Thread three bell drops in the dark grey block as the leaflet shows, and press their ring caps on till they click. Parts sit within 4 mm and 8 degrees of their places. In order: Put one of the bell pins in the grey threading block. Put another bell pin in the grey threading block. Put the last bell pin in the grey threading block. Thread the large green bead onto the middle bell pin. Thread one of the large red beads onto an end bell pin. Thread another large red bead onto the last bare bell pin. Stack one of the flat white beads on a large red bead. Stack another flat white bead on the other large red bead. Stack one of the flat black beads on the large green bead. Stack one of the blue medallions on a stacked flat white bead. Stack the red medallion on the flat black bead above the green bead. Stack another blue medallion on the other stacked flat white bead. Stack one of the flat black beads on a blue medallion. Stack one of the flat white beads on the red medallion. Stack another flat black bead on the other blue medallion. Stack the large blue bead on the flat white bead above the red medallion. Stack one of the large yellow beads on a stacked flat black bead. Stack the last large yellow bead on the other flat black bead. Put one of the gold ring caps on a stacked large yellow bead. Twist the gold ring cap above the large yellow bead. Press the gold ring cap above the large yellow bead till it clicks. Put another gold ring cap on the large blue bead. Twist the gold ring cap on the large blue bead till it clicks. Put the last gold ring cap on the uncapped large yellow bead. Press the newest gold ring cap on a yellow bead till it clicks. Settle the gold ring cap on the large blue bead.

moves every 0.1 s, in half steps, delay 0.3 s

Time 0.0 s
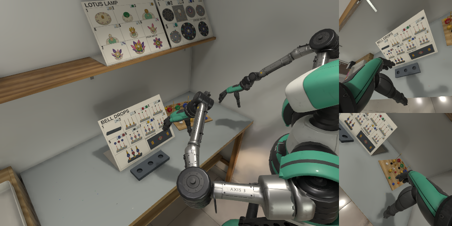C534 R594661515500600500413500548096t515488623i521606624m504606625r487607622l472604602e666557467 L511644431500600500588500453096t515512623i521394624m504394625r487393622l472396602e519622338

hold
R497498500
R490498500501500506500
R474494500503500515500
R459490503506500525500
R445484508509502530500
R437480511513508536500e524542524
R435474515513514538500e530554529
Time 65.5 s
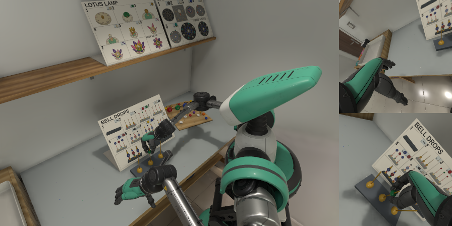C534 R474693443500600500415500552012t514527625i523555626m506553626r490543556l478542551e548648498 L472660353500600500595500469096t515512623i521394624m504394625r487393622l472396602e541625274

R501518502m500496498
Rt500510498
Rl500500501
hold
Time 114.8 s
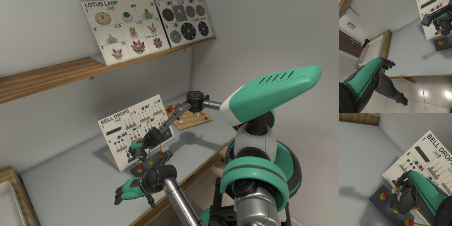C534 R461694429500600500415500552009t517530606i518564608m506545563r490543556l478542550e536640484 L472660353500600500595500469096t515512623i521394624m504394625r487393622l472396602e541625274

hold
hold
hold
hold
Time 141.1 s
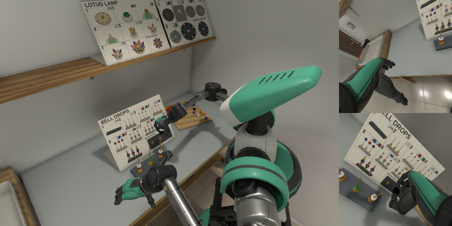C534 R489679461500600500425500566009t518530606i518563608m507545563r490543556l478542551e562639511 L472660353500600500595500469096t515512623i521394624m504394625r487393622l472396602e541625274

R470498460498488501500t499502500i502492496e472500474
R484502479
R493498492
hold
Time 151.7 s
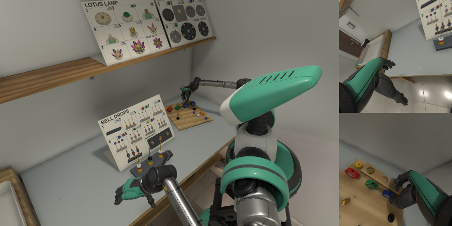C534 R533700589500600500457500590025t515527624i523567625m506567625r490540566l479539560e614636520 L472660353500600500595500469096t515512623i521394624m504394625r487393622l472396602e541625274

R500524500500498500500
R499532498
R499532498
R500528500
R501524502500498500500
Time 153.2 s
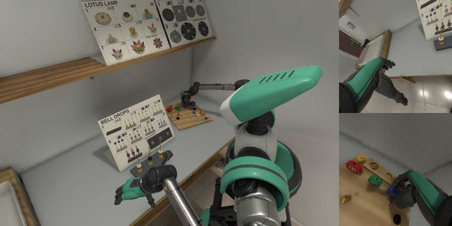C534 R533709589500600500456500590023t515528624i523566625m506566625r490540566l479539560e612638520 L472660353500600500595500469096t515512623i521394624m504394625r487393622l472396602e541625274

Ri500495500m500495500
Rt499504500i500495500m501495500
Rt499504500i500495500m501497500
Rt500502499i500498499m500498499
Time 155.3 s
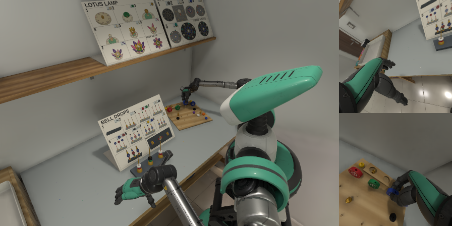C534 R532700586500600500456500590007t516534624i523557626m507557625r490541557l479540551e615636520 L472660353500600500595500469096t515512623i521394624m504394625r487393622l472396602e541625274

R468464397499494498500
R468464397499494498500
R468464397497494500500
R468464397498494501500
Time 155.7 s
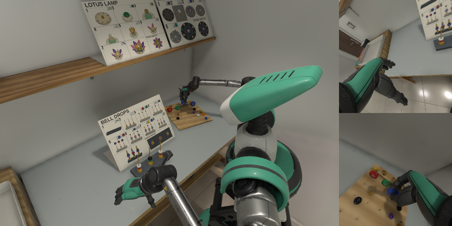C534 R527690568499600500453499588007t516534624i523557626m507557625r490542556l478541551e620633518 L472660353500600500595500469096t515512623i521394624m504394625r487393622l472396602e541625274

R467466396500494500500
R464468396499494498500
R461472395
R460476397497494500500t502512496r500501499l500501500
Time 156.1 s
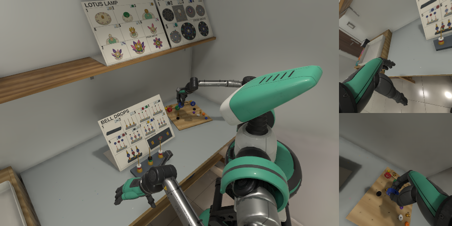C534 R521682547499600500449499586007t516534624i523557626m507557625r490542556l478541551e620632518 L472660353500600500595500469096t515512623i521394624m504394625r487393622l472396602e541625274

R456476398e438514512
R454478399499494498500e426512509
R453480398500494500500
R453484398500494500500
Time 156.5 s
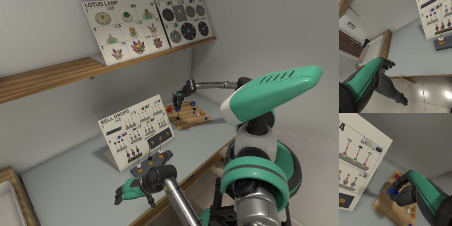C534 R514676525499600500446499584007t516534624i523557626m507557625r490542556l478541551e612635520 L472660353500600500595500469096t515512623i521394624m504394625r487393622l472396602e541625274

R450484400500494500500
R448486402499494498500
R448488402499494498500
R448488402500494500500
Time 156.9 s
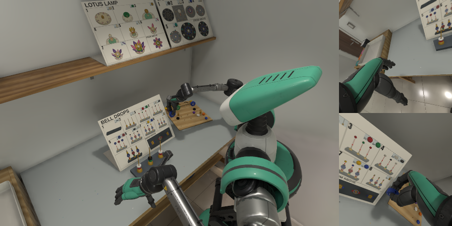C534 R504672504499600500443499582007t516535624i523557626m507557625r490543556l478542551e595638521 L472660353500600500595500469096t515512623i521394624m504394625r487393622l472396602e541625274

R447490400498494501500e402500461
R445492401498494501500e408484456
R444492403500494500500e414462453
R444494403500494500500e418454447
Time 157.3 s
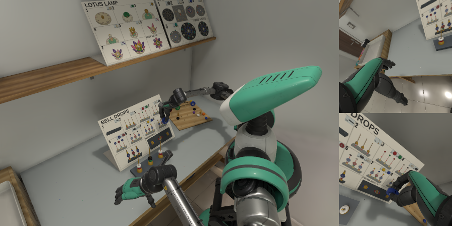C534 R493669483500600500439500579007t516535624i523557626m507557625r490543556l478542551e573641516 L472660353500600500595500469096t515512623i521394624m504394625r487393622l472396602e541625274

R444494403498494501500e424454441
R442494404498494501500e428466433
R442496404498494501500e430484426
R442496407500494500500e436490421
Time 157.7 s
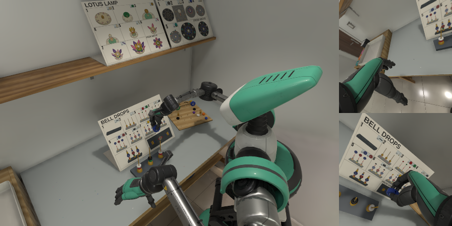C534 R482668462500600500436500577007t516535624i523557626m507557625r490543556l478542551e554634506 L472660353500600500595500469096t515512623i521394624m504394625r487393622l472396602e541625274

R446498414500494500500e446492423
R451496423
R465498442500496503500
R478498463
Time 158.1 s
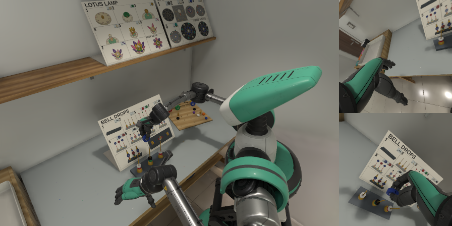C534 R470667442501600500433500574007t516535624i523557626m507557625r490543556l478542551e540629490 L472660353500600500595500469096t515512623i521394624m504394625r487393622l472396602e541625274

R490500485498498501500
hold
hold
hold
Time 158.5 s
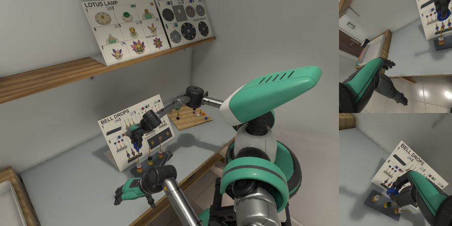C534 R462667429500600501431499572007t516535624i523557626m507557625r490543556l478542551e533628478 L472660353500600500595500469096t515512623i521394624m504394625r487393622l472396602e541625274

hold
hold
hold
R500502500
R500506500
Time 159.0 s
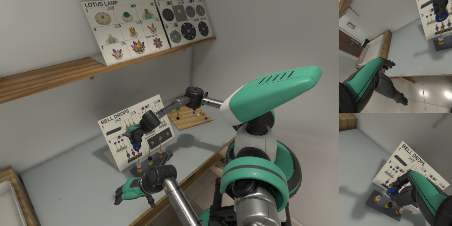C534 R462667429500600500431500572007t516535624i523557626m507557625r490543556l478542551e532629477 L472660353500600500595500469096t515512623i521394624m504394625r487393622l472396602e541625274

R500510500500498500500
R500512500
R499512498500498500500
R499510498
R499510498500498500500
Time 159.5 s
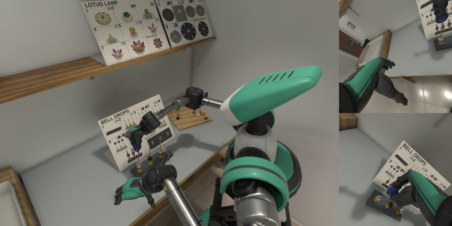C534 R462668429500600500430500572007t516535624i523557626m507557625r490543556l478542551e532629478 L472660353500600500595500469096t515512623i521394624m504394625r487393622l472396602e541625274

R500510500
R500510500500498500500
R500512500
R500512500500498500500
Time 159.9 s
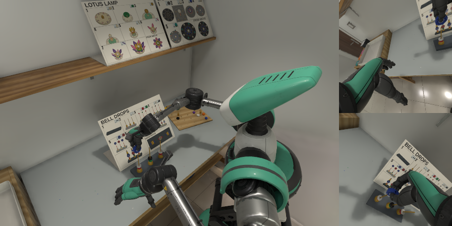C534 R461671428500600500429500571007t516535624i523557626m507557625r490543556l478542551e532631478 L472660353500600500595500469096t515512623i521394624m504394625r487393622l472396602e541625274

R500512500
R498510501500498500500
R500510503
R501510504
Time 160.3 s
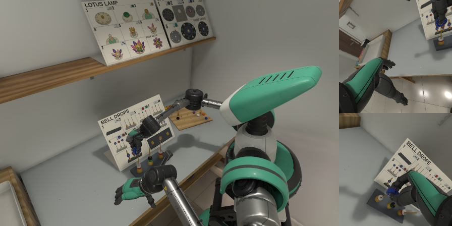C534 R461673428500600500428500570007t516535624i523557626m507557625r490543556l478542551e533632478 L472660353500600500595500469096t515512623i521394624m504394625r487393622l472396602e541625274

R500510506
R498510504
R501510502
R502510499
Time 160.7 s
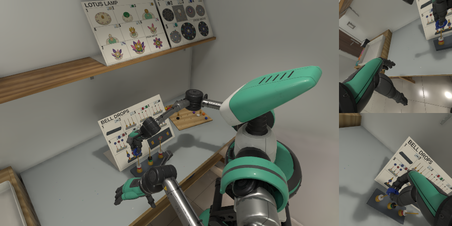C534 R461676429500600500428500569007t516535624i523557626m507557625r490543556l478542551e533633479 L472660353500600500595500469096t515512623i521394624m504394625r487393622l472396602e541625274

hold
hold
hold
hold
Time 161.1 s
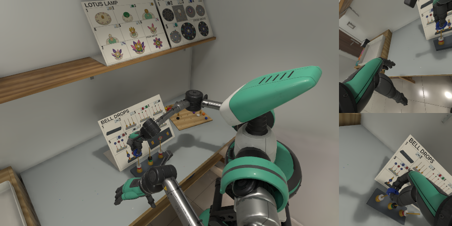C534 R461678429500600500428500569007t516535624i523557626m507557625r490543556l478542551e533634479 L472660353500600500595500469096t515512623i521394624m504394625r487393622l472396602e541625274

R500502500
R500520500e501502502
R500542500
R500560500
R500570500
R500560500
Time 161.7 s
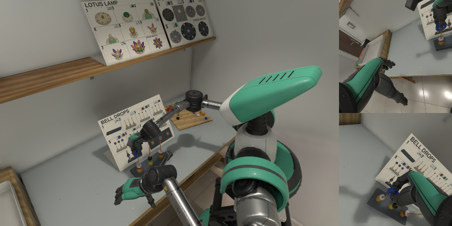C534 R461681429500600500428500569007t516535624i523557626m507557625r490543556l478542551e533635479 L472660353500600500595500469096t515512623i521394624m504394625r487393622l472396602e541625274

R500542500
R500520500
Rt501511497m499495498
hold
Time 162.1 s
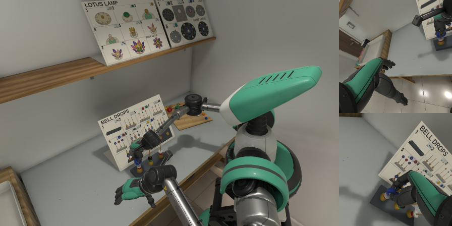C534 R461693429500600500428500569007t516535624i523557626m507557625r490543556l478542551e533641479 L472660353500600500595500469096t515512623i521394624m504394625r487393622l472396602e541625274

hold
Rt500506498i500497499m500497499
Rt500500499i500501500m501500500
Rt500499500m500501500
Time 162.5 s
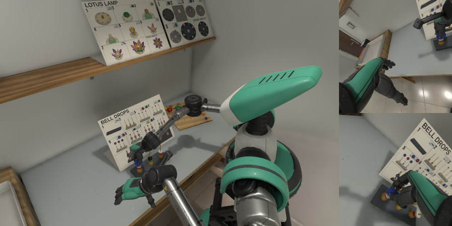C534 R461695429500600500428500569007t516534624i523557626m506557626r490543556l478542551e533642478 L472660353500600500595500469096t515512623i521394624m504394625r487393622l472396602e541625274

Rt500499500i500502500m500502500
Rt500498500i500502500m500502500
Rt500498500i500503500m500503500
Rt500493500i500509500m500509500r500499504l501498502
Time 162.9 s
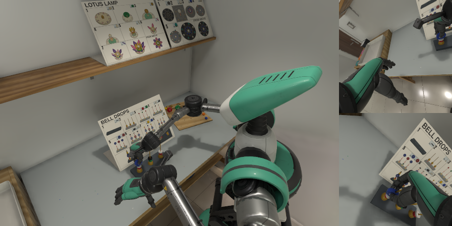C534 R461695429500600500428500569010t516533624i524559626m506558626r490543556l478542551e533642479 L472660353500600500595500469096t515512623i521394624m504394625r487393622l472396602e541625274

Rt500495500m500508499l500499503
Ri500505499r500498507l501498506
Rl500499504
Rr500500503
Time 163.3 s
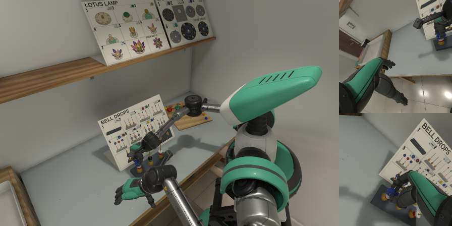C534 R461695429500600500428500569021t516528624i524565626m506564626r490542557l478541552e533642479 L472660353500600500595500469096t515512623i521394624m504394625r487393622l472396602e541625274

Rr500500502l500500502
R500488500r500500502
R501468502r500499503e500480503
R501446502l501500501e501470504
R503430500l501500501e500466503
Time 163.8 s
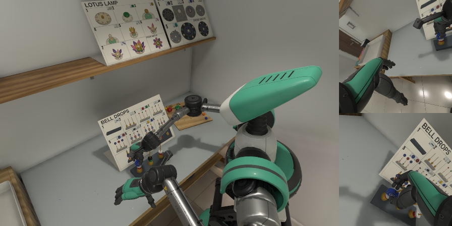C534 R461695429500600500428500569026t516526624i524567625m506568625r490541563l478540557e533642479 L472660353500600500595500469096t515512623i521394624m504394625r487393622l472396602e541625274

R507428505e504468510
R516442518l500499501
R531460542500502500500
R549474568500506500500
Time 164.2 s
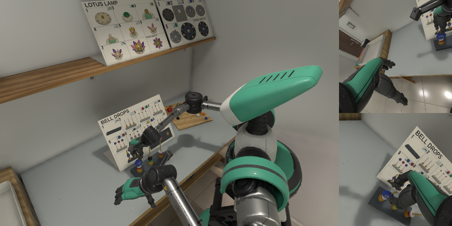C534 R461685429500600500428500569026t515526624i524567625m506568625r490540566l479540559e533637479 L472660353500600500595500469096t515512623i521394624m504394625r487393622l472396602e541625274

R563486583500508500500
R568494589500508500500e564498579
R568498589500508500500e570496577
R568496589500508497500e576498572
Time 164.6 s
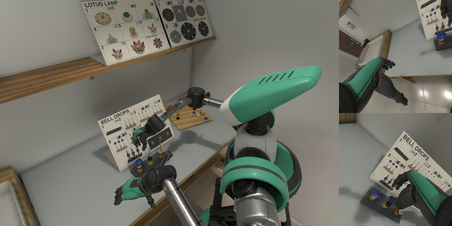C534 R467676437500600500429500571026t515526624i524567625m506568625r490540566l478539560e538633488 L472660353500600500595500469096t515512623i521394624m504394625r487393622l472396602e541625274

R571500590500506497500e582504566
R568496589502506499500e592500563
R569500591502508499500e596500554
R566496591500508497500
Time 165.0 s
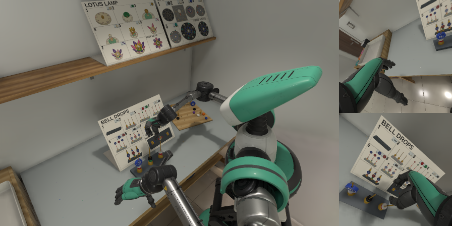C534 R481675456499600500433500575026t515526624i524567625m506568625r490540566l478539560e552633504 L472661353500600500595500469096t515512623i521394624m504394625r487393622l472396602e541625274

R565500592500508497500
R561500593500508500500
R558502596500508500500
R555504599502508499500
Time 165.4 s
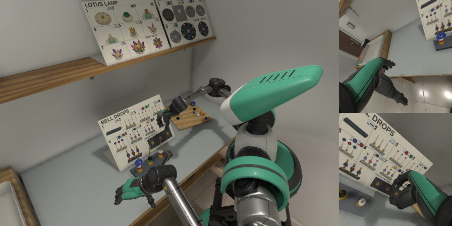C534 R495674475499600500437500578026t515526624i524567625m506568625r490540566l478539560e572633516 L472660353500600500595500469096t515512623i521394624m504394625r487393622l472396602e542624274

R549506601502508499500
R542508602500508500500
R534510606500508500500
R527514607500508500500
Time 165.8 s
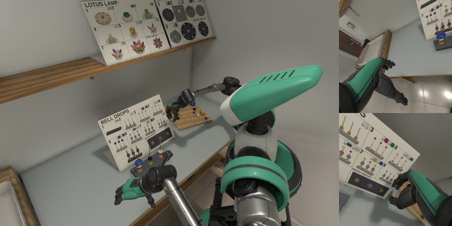C534 R507675495499600500442500581026t515526624i524567625m506568625r490540566l478539560e594634521 L472660353500600500595500469096t515512623i521394624m504394625r487393622l472396602e542624274

R517518607500508500500
R507522608502508499500
R494526609502506499500
R482530607501506502500
